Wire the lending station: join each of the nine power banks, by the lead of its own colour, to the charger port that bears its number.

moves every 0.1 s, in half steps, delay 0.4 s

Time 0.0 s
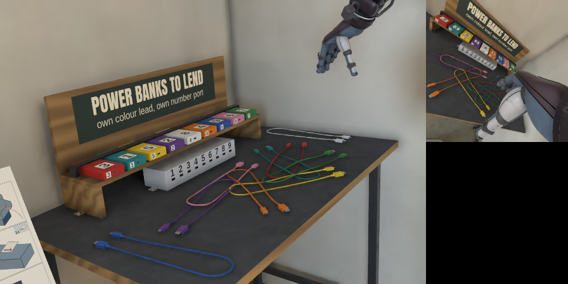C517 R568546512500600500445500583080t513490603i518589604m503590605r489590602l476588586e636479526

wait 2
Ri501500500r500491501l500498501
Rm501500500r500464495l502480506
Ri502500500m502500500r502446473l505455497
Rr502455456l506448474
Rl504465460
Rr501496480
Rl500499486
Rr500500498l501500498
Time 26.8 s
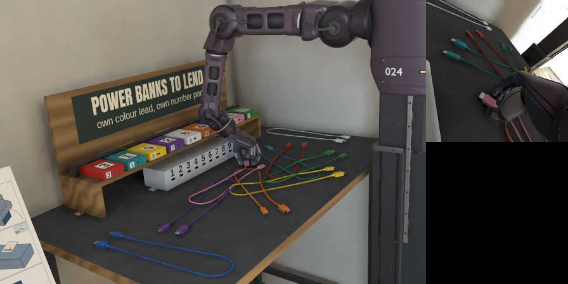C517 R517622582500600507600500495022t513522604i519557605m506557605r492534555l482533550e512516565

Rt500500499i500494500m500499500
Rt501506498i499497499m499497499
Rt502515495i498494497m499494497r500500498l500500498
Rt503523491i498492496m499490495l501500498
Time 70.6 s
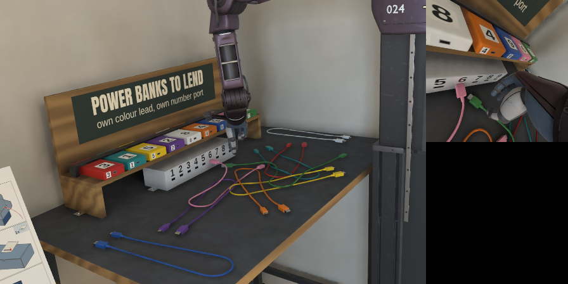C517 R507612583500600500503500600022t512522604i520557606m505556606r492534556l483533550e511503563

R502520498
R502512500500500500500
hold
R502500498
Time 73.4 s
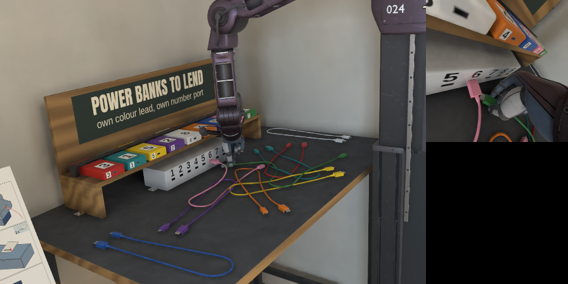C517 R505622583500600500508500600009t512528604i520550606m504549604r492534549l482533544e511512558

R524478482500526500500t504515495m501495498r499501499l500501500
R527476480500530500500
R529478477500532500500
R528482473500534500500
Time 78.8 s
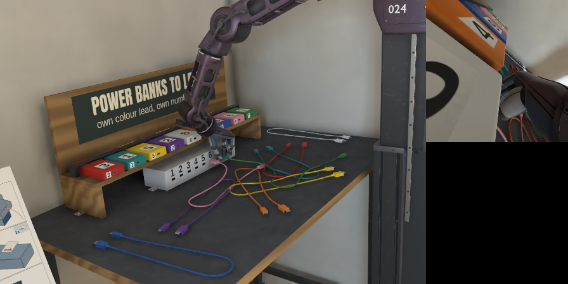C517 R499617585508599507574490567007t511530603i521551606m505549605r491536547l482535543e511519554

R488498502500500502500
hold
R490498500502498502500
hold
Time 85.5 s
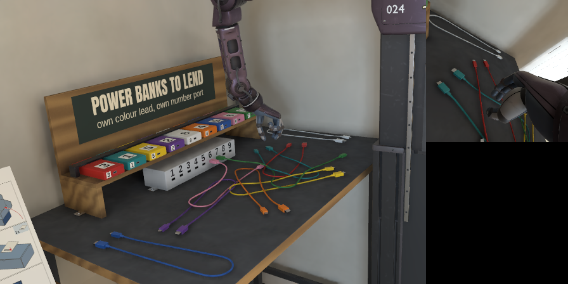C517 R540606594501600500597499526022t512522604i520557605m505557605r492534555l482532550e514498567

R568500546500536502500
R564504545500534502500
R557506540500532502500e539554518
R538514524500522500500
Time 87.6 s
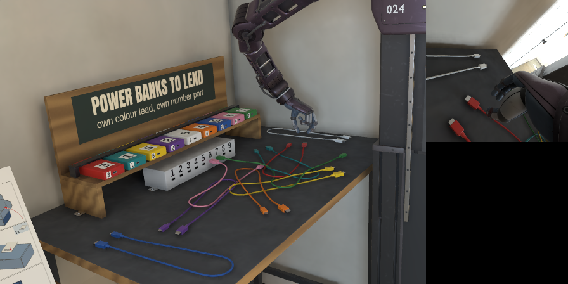C517 R567609614500600500597500476022t512522604i520557605m505557605r492534555l482532550e526519573

R503538508
R502530502
R502520498
R501514496
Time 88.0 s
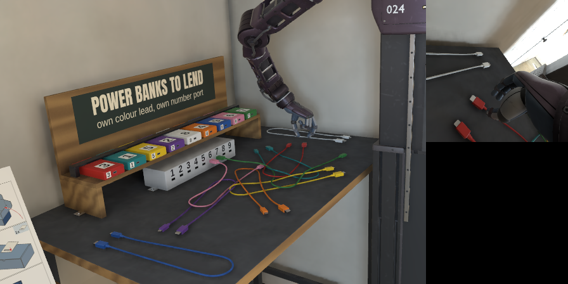C517 R567615617500600500596500473022t512522604i520557605m505557605r492534555l482532550e533527574

hold
hold
hold
Rt500505500i500496500m500495500
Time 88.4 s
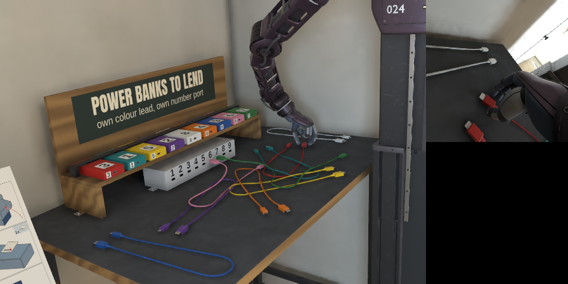C517 R568622618501600500596500473022t512522604i520557605m505557605r492534555l482532550e537532574

hold
Ri500496500m500495500
Rt500504500i500495500m500495500
Rt500505500m500495500
Rt501500500i500495500m500500499
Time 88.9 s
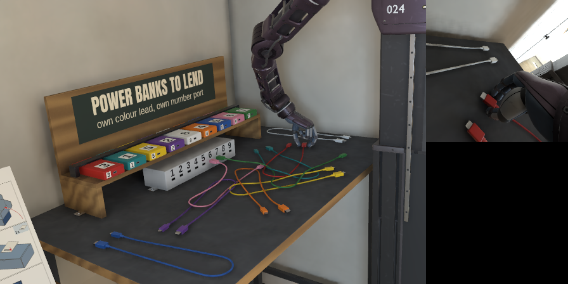C517 R568622618500600500596500473019t512523604i520555605m505554605r492534555l482532550e537532574

Rt501506498i499498499m500498498
Rt501515495i499495498m500494497r500500498l501500498
Rt502523491i498491496m499490495
Rt502523491i498490496m499489495r500500497
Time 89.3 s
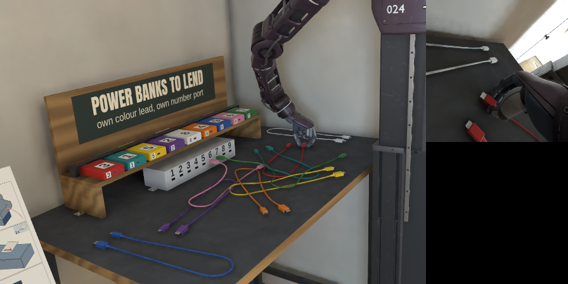C517 R568622618500600500596500473013t512525605i520551606m505550606r492534555l482532550e537532574

Rl501500498
Rt503518494i498491497m500491497r500500498
Rt503514495i499492497m501492497r500500498l501500498
Rr500500498l500500498
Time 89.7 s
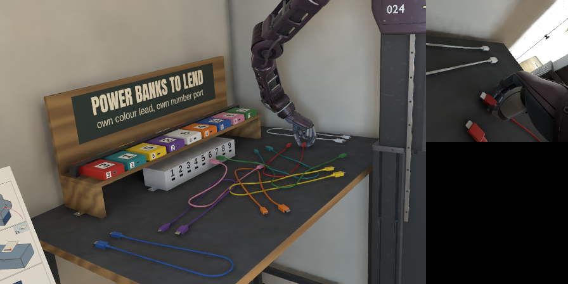C517 R568622618500600500596500473010t512527604i520550605m505550605r492534554l482532549e537532574

Rr500500498l500500498
Rr500500498l500500498
hold
Ri498493498r500501498l500501498
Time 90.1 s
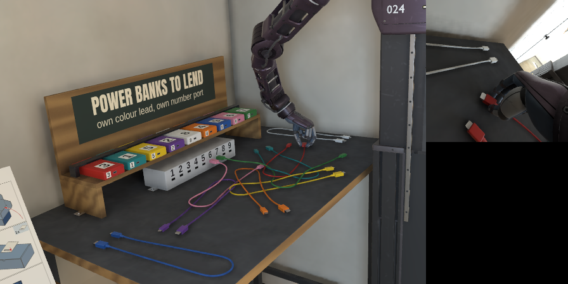C517 R568622618500600500596500473010t512528604i520550605m505550605r492534551l483532547e537532574

hold
R500494498
R500486498
R500472498r500501499l500501500
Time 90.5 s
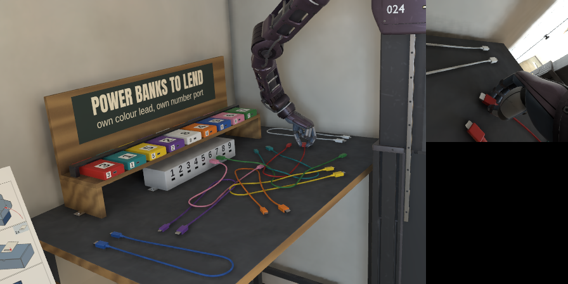C517 R568622618500600500596500473010t512527604i521550605m506550605r492534549l482533544e537532574

R499458496
R501448496
R501442496
R502446498
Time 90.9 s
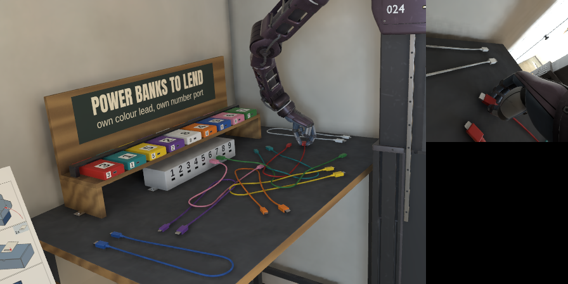C517 R568619618500600500596500473010t513527604i520550605m506550605r492535548l482534543e535529575

R500462498t502515495i498492497r499501499l500501499
R500478498t502514496
hold
hold
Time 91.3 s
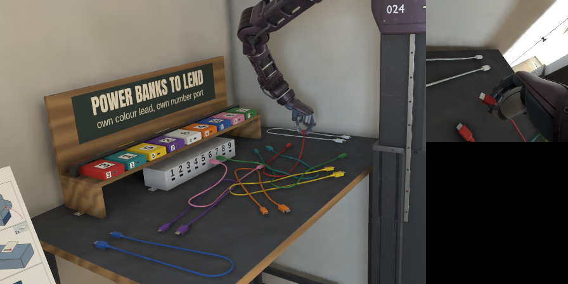C517 R568608618500600501596500473010t513527604i520550605m506550605r492535547l482534543e528519575

R501498496
R501498496
hold
hold
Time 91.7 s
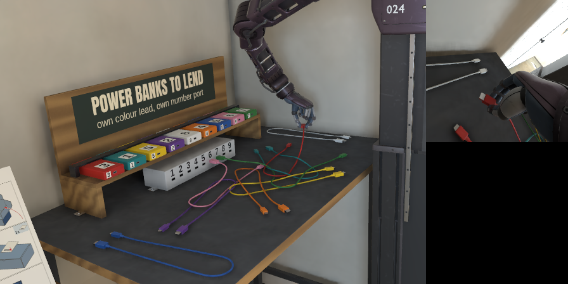C517 R568606618500600500596500473010t513527604i520550605m506550605r491536547l482535542e527517575

B504500500
B516500500
B532499500
B545499500
B552499500
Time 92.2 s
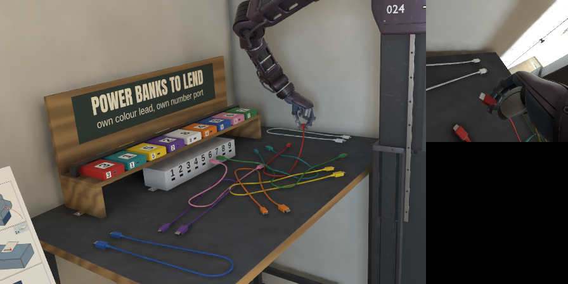C517 R568606617500600500596500473010t513527604i520550605m506550605r491536547l482535542e526517575

R499498494500500500500 B551499500
R504500499 B542499500
B528499500
B512500500
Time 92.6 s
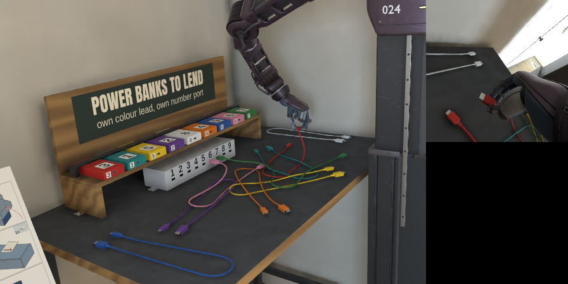C517 R559606606500600500596500473010t513527604i520550605m506550605r491536547l482535542e515517561

hold
hold
hold
hold
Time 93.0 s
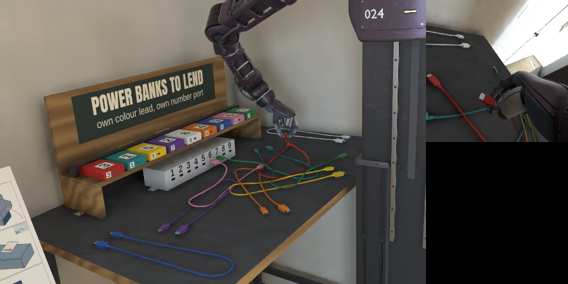C517 R548605592501600501596500473010t513527604i520550605m506550605r491536547l482535542e508517550

hold
hold
hold
hold
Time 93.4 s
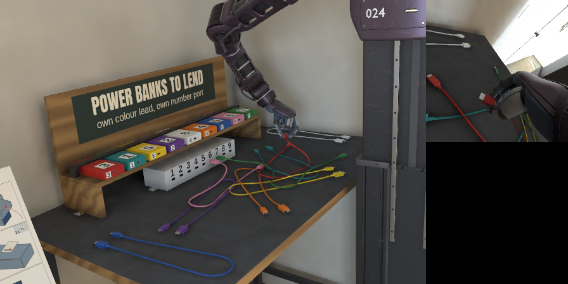C517 R550606593500600500596500473010t513527604i520550605m506550605r491536547l482535542e508517551

R492498489500494500500
R483498478500488500500t502515495i499494498m499493497
R469498466500480500500
R461498457500472500500
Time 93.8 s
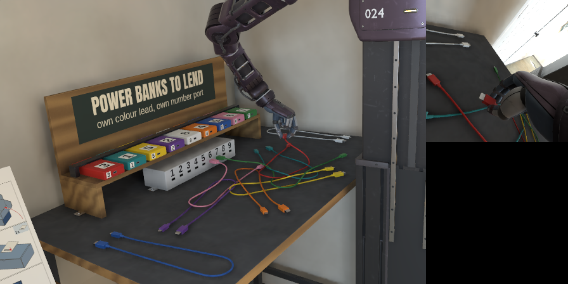C517 R549606593500600500596500473010t513527604i520550605m506550605r491536547l482535542e508517551

R454498450500468500500t502516494i499493497
R451500447500466500500t503517494i498490496
R451500447500466500500t503518493i498488496m499494498
R449498445500464500500t503519492i497487495m499494497
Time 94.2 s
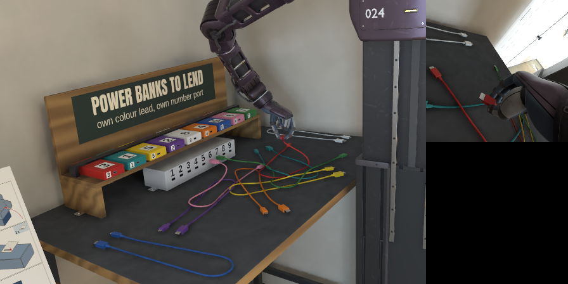C517 R544606588500600500599500483009t512528604i520550605m505549605r491536547l482535542e502512547

R449498445500464500500t503520492m499493497
R449500445500464500500i497486495m500493497
R449500445500464500500
R447498447500464500500
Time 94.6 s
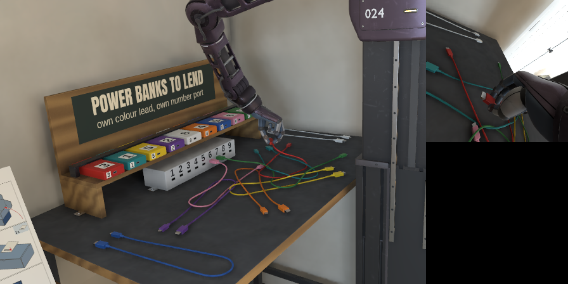C517 R534606578500600500600500509007t513529604i521551605m505547604r491536547l482535542e496502544

R450498449502464500500
R447498447502464500500
R447498447500464502500
R447500447500464502500
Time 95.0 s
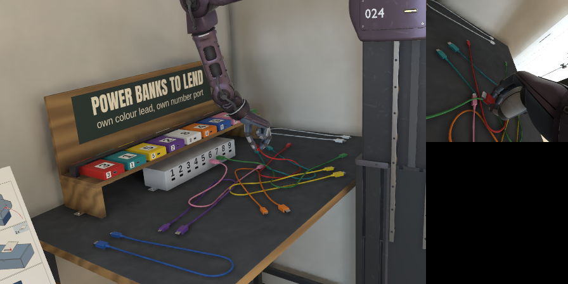C517 R523606566500600499594500534007t512529604i520551606m505547605r491536547l482535542e495497543

R449500447500464502500
R451502447500464500500
R456514450500468500500
R461528459500472500500
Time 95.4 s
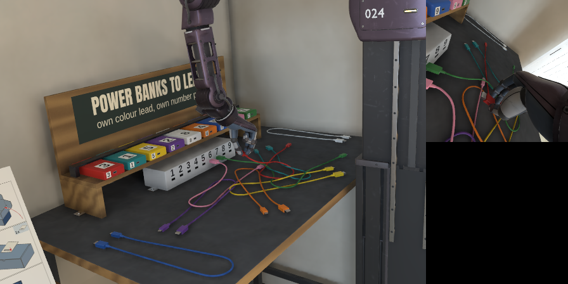C517 R511605556500600500582500558007t512529604i520551606m505547605r491536547l482535542e494496542

R478532475500484500500
R495530491
R502518500
R502506500i497485494
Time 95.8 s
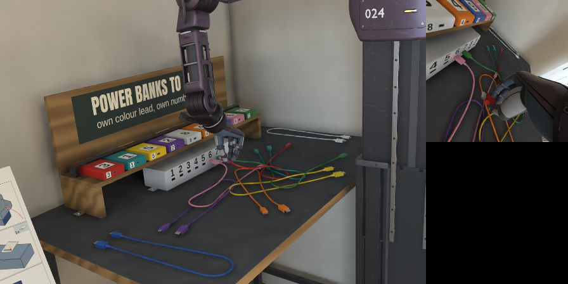C517 R501608545500600500565500576007t512529604i520551606m505547605r491536547l482535542e492501539

hold
hold
R489500508502504500500
R472504518502510500500
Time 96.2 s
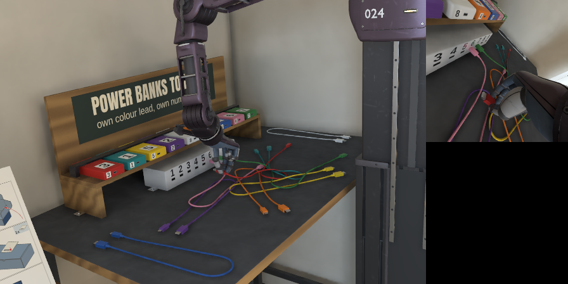C517 R499613544500600500561500579007t512529604i520551606m505547605r491536547l482535542e492505536

R451508534504518497500
R438512544506522497500
R440514544504518499500
R451516534502510500500
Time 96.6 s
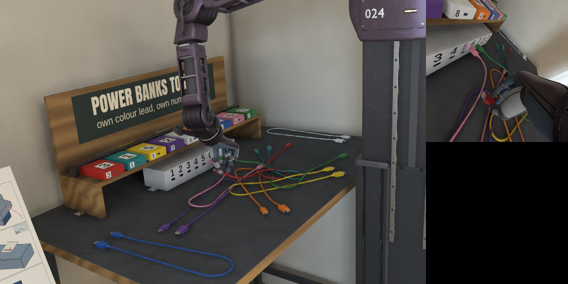C517 R497613545501600500563499578007t512529604i520551606m505547605r491536547l482535542e492505536

R467512523
R480504515
R491500507500500502500t504519493m500494498
hold
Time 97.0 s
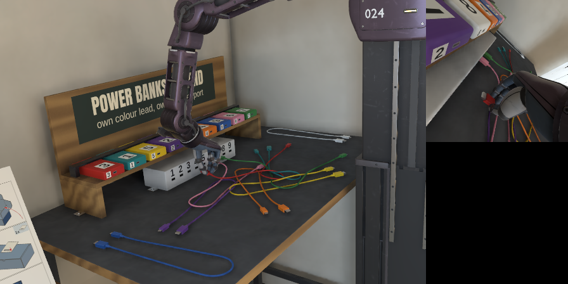C517 R485616554502600503573497568007t512529604i520551606m505547605r491536547l482535542e492512533

R500498498
hold
hold
hold
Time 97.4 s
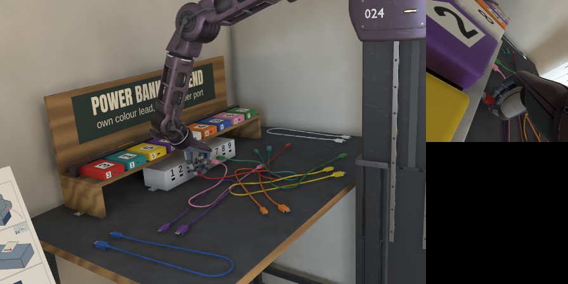C517 R481617557502600502574497568007t512529604i520551606m505547605r491536547l482535542e492514532

R502500500
hold
hold
hold
hold
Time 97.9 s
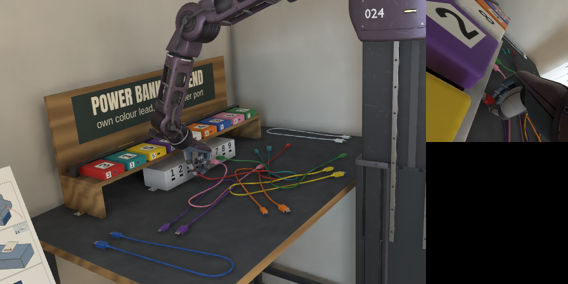C517 R481617557502600503573497568007t512529604i520551606m505547605r491536547l482535542e492514532

R500496500
R497496505
R493498505
R493498505i497484493
R492496503
R491494505
hold
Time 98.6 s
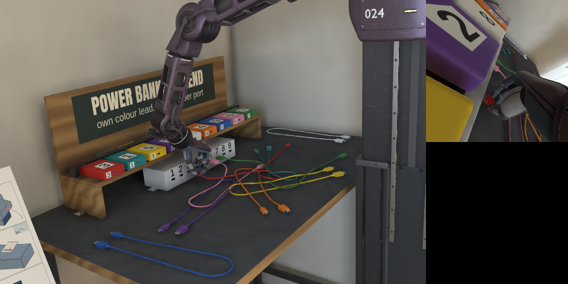C517 R480617558502600503573497568007t512529604i520551606m505547605r491536547l482535542e492515532

hold
R496496501
R502496498
R505498495
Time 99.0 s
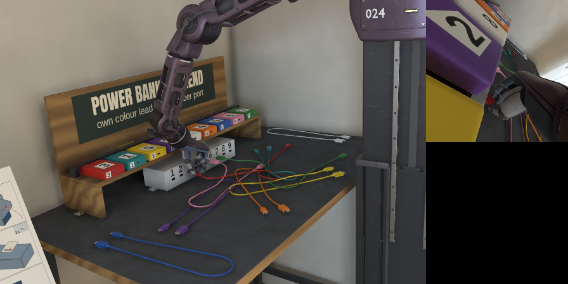C517 R480617558503600502574496568007t511529604i520551606m505547605r491536547l482535542e492516532

R509498493
R511502492t505513496i498488495m500498499
R510504497
R508504497
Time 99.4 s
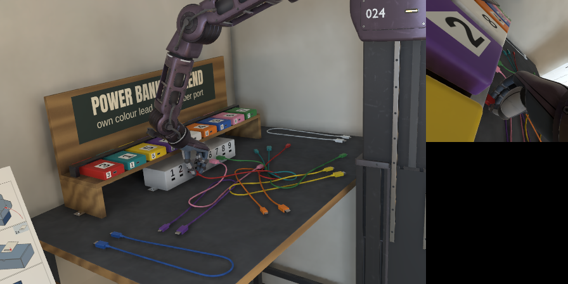C517 R480617558502600502573497568007t512529604i520551605m505547605r491536547l482535542e492515532

Rt504514495m500499500
hold
hold
R496498501
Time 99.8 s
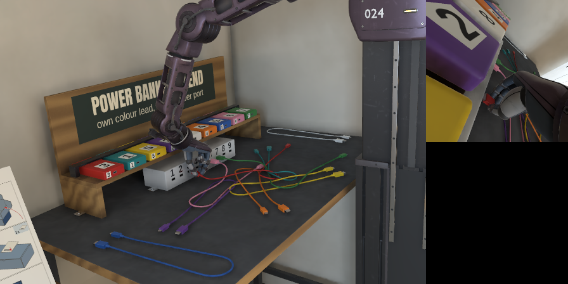C517 R481618557502600503573497568008t513528605i520550605m505546605r491536547l482535542e492515532

R492498503500502498500
R493498505
R493498505
R492496503
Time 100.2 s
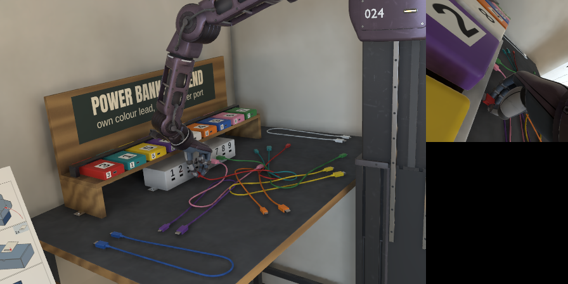C517 R481618557502600503573497568008t513528604i521550605m505547605r491536547l482535542e492515532

R490494503t504516494i497487495m500497499
R491494505t504518493i497486494m500496498
Rt505520492i497485494m500495498
hold
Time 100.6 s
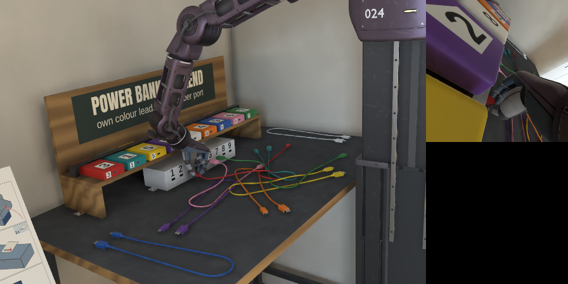C517 R480618558504600502574496567007t512528604i521550605m505547605r491536547l482535542e493517531

Rt505520492i497483493
R495496505m500494498
R498496500
R503494495
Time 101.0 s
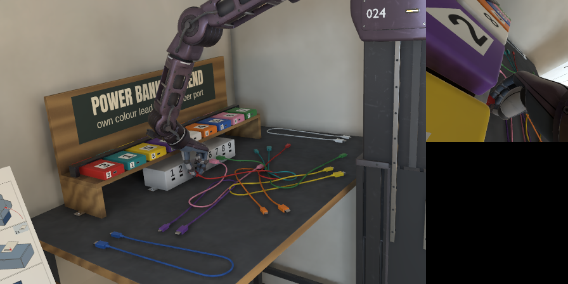C517 R480618558504600502574496567007t512529604i520551605m505547605r491536547l482535542e493517531

R507494493
R511494490
R509496491t504514495i497487495m499498499
hold
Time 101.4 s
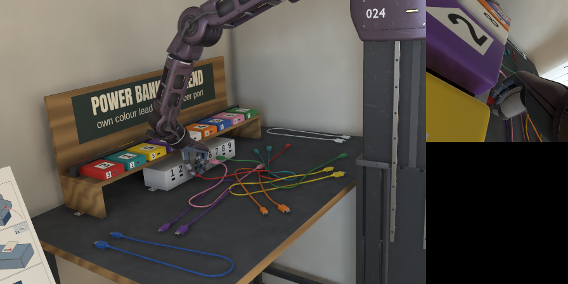C517 R480617558504600502574496567007t512529604i521550605m505546605r491536547l482535542e492516532

hold
hold
R498498500
R494498503
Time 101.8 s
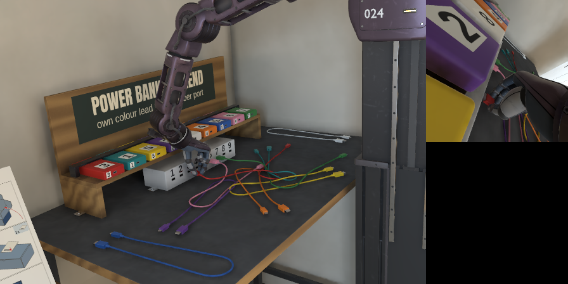C517 R481617557503600502574496567007t512529604i521550605m505547605r491536547l482535542e492514532

R493498505t505516495
R493498505i497486495m500497499
R493498505i497486494
R491496505502498502500t505518494i497485494
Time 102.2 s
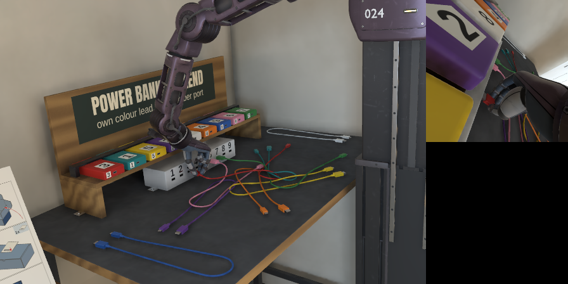C517 R481617557503600502574496567007t512529604i521550605m505547605r491536547l482535542e492515532

Rt506520492i496484493m500495497
Rt506521492m500494497
Ri496483493
Rm500495498
